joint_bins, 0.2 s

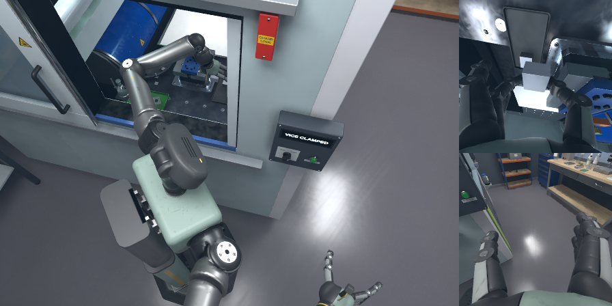R joints 61 145 -68 138 0 22 -173, 400 -453 364, 89 27 -35, 32 -94 9, 126, tips 0 -75 145, 23 74 147, 0 74 147, -23 74 147. L joints 49 89 -39 102 -84 -15 59, 483 596 146, 33 21 -92, -73 68 -10, 33, tips 0 26 144, 23 -78 145, 0 -24 146, -23 -78 145. Torso joints 719. Base. Camera 22 -381 1349, 23 41 -88, 88 -48 0

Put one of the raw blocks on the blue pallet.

125 130 127 128 132 128 128 255 128 128 128 128 128 128 128 128 128 128 128 128 126 139 127 133 139 136 125 37 128 128 128 128 128 128 128 128 128 128 128 128 128 128 128 128
